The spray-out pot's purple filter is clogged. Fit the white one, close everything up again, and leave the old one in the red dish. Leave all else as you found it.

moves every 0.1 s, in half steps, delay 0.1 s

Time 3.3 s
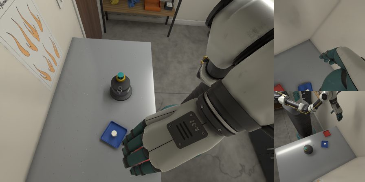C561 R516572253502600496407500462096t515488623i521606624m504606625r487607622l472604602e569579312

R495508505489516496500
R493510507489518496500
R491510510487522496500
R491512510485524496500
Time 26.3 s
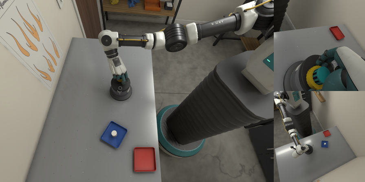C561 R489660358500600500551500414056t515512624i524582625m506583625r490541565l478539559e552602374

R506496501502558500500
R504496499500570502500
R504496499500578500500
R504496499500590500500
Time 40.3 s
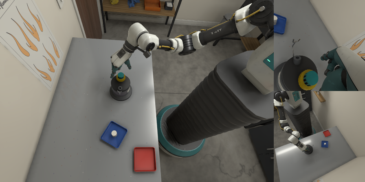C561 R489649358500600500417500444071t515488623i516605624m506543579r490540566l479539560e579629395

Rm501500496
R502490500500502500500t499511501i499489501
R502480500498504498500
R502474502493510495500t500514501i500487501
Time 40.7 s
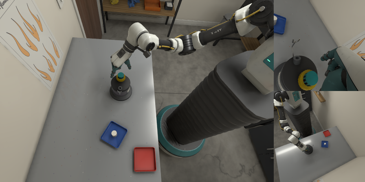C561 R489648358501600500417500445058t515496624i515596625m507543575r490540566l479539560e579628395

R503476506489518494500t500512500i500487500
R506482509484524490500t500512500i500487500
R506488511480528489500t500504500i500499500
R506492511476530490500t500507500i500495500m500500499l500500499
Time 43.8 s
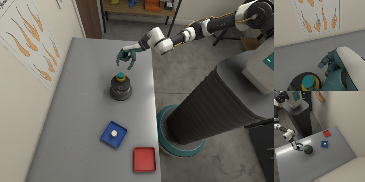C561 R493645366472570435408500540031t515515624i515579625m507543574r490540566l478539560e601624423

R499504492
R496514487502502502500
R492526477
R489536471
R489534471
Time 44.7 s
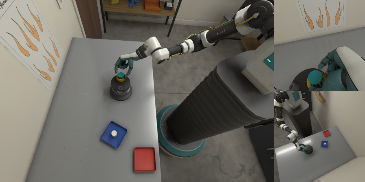C561 R489654359471570435409500541026t515518624i515576625m507543574r490540566l478539560e602635407

Rt500503500i500496500
Rt500503500i500496500
Rt500503500i500496500
Rt500504500i500496500
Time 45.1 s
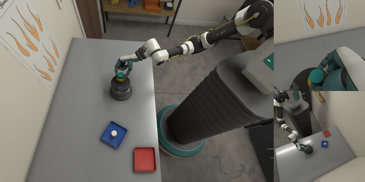C561 R489656359471570435409499541019t515523624i515571625m507543574r490540566l478539560e602636406

Rt500501500i501500500
Rt500505499i501495499m500500499r500501499l501500499
Rt501511498i502489498m500500497r500500497l501500497
Rt501513497i501486497
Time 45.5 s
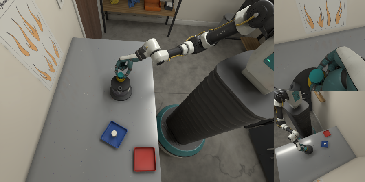C561 R489656359471570435409499541018t515524624i516570625m507543573r490540565l479539559e602636406

R502496498m500500497r500500497
R502490498t501514497i501486497m500500497r500500497l501500497
R502486498m500500497r500500497
R502484500m500500497r500500497
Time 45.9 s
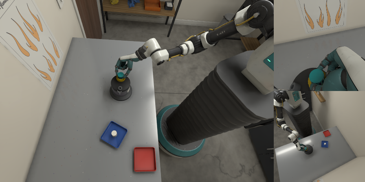C561 R489654359471570435409499541017t515524624i515569625m507543569r490540561l479539555e602635406

R502486498m500500497r500500497l500500498
R502486498
R500480498m500500497r500501497l500500498
R500470498
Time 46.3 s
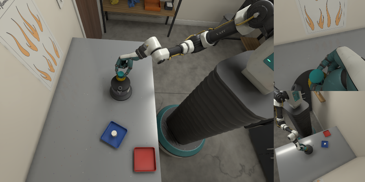C561 R489652359471570435409499541017t515524624i515569625m507543566r491540559l479539553e601635407

R500460498
R500450500m500501498r499501499l500501499
R488454512
R472466529500496500500
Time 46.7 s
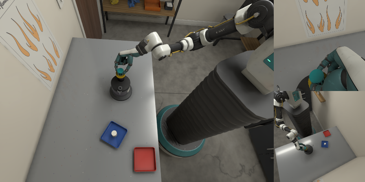C561 R489645359470570435409499541017t515524624i515569625m507544564r490541557l479540552e599633409

R455488548500494500500m500501499r500501499l500501499
R441502562500492500500
R438520565500494500500
R445536558500494500500r500502499
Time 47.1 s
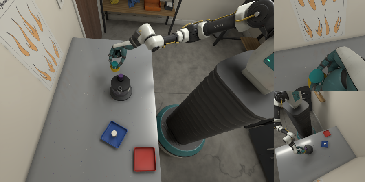C561 R479643369474570434407500537018t515524624i515569625m507545563r490542556l478541551e592625417

R455558546500496500500
R464580538500496500500
R476596526
R483606519
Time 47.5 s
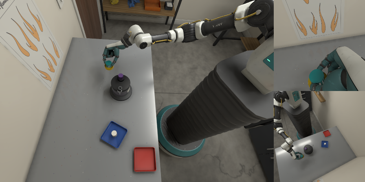C561 R469660379476570433406500533018t515524624i515569625m507545563r490543555l478541551e585624412

R491602510502500502500
R497594505
R500572502
R502550500
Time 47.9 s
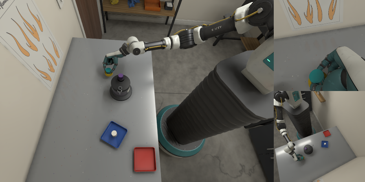C561 R468679381476570433406500533018t515524624i515569625m507545563r490543555l478541551e582627403

R502532500
R504522499
R502512500500500500500t501507499i501493499
Rt499500500i500499500
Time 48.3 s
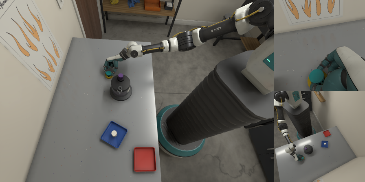C561 R468684381476570433406499533018t515524624i515569625m507545563r490543555l478541551e580627400

Rt500498500i500502500
R504500499t499496500i500504500
Rt500491500i500510500m500499503r500499502l500499501
Rt500491500i500512500m500499506r500496504l501497503
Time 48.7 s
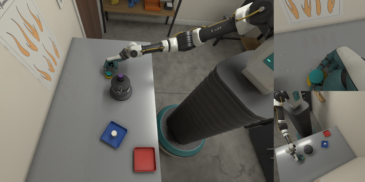C561 R467685381476570433406499533022t515521624i515570625m507545563r490543555l478541551e579627400

Rt500494500r500499505l500498505
Rt500498500i500502500m500500506r500499503
Rm499500506r500500506l500500503
Ri500498500
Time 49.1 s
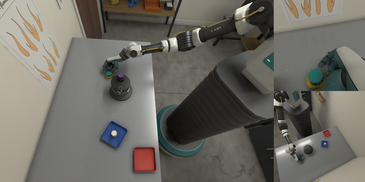C561 R467685381476570433406500533033t515514625i515581626m507544571r490541561l478539556e579627400

Rr500499505l501500502
Rm500500501
Rl501500502
Rl500500502
hold
Rm500500501
hold
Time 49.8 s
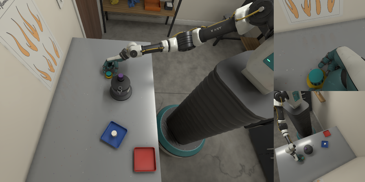C561 R468685381476570433406500533033t515514625i515580625m506544574r490540566l479539559e579627400

R504494497
R506492497
hold
hold
hold
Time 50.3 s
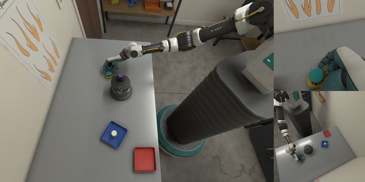C561 R468685381476570433406500533033t515514625i515580625m506544575r490540566l479539559e580627400

R502482500
R504468499t500505500i500495500m500500499r500500499
R508448497t500504500i500497500m500499500r499500500
R514432489t500506499i500495499m500500499r500500499
R529416481500502500500t500501500i500499500m500500501r500500501
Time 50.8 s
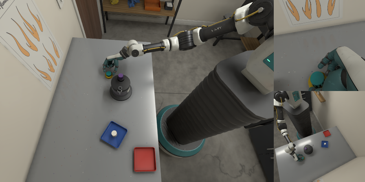C561 R468678381476570433406500533028t515517625i515577626m506543574r490540566l479539559e584627405

R544408472500504500500
R557410464500506500500t500498500i500501500
R561414462500506500500
R564420459498506500500
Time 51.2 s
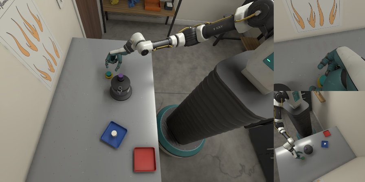C561 R477661376474571435407499536027t515518624i515576625m506544575r490540567l479539560e594627415

R564426459498506500500
R559442462m500500499
R549456467498504500500
R535478476
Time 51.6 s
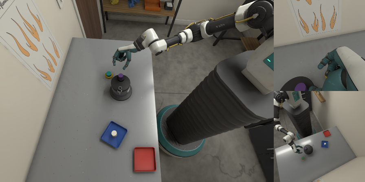C561 R488649369471571435408499540027t515517624i515576625m506544575r490540567l479539560e599625421

R522496484
R509504490500500498500
hold
hold
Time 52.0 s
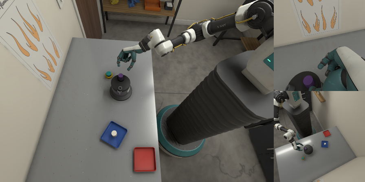C561 R493647366470570435409500541027t515517624i515576625m506544574r490540567l479539560e602626421

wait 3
R502498498
R500500498
hold
hold
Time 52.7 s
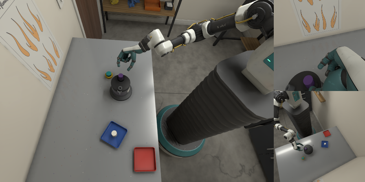C561 R493647366471570435409500541027t515517624i515576625m506544574r490540567l479539560e602626421

hold
R499506492
R496514487
R490528477
R487534472
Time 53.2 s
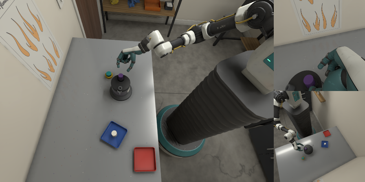C561 R492650365471570435409500541027t515517624i515576625m506544574r490540567l479539560e602630416

R487534470
R490528475500498502500t500505500i500496500
R493522481
R496512487i500496500
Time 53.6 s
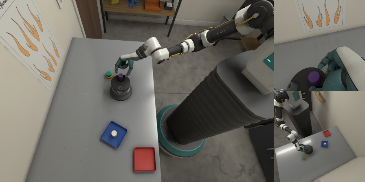C561 R489657360471570435409500540025t515519624i515574625m506544574r490540567l479539560e602635406

R499504492t500504500i500496500
hold
R502498498t500503500i500496500
R502498498t500503500i500496500
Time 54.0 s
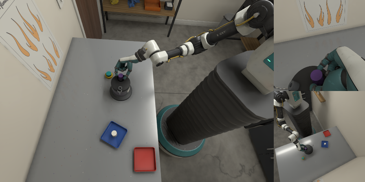C561 R489658359471570435409499540018t515524624i516570625m506544574r490540567l479539560e602636405

Rt500503500
Rt500504500i500496500
Rt500504500i500496500
Rt500499500i499500500
Rt500504499i500496499r500501499l500500499
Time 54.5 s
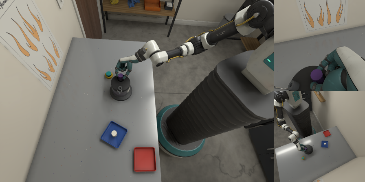C561 R489658358471570435409499540013t515527624i516567625m506544574r490540567l479539560e602636405

Rt501510497i501491497m500500497r500500497l501500497
Rt501514496i502487496
Rm500500497r500500497
Rt501513497i502487497m500500497r500500497l501500497
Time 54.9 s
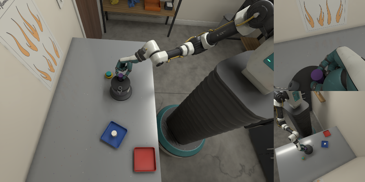C561 R489658359471570435409499540011t515528624i516565625m506544571r490540564l479539557e602636405

Rm500500497r500500497
Rt501514496i502487496m500500497r500500497
Ri502486496m500500497r500500497l500500498
Ri501486496m500500497
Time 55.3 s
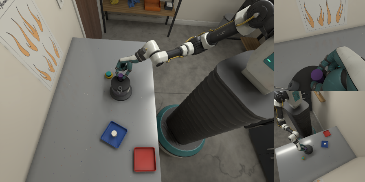C561 R489658359471570435409499540011t515528624i516565625m506544568r491540561l480539554e602636405

R502490498m500500497r500501497l500501498
R502484498
R502480500m500501498
R502478498
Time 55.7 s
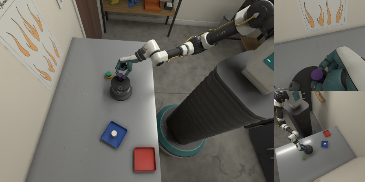C561 R489657358471570435409499540011t515529624i515565625m506544565r491540558l479540552e602636405

R502470498m500501498r499501499l500501499
R501464496500498500500
R508460488500490500500
R517460479500482500500
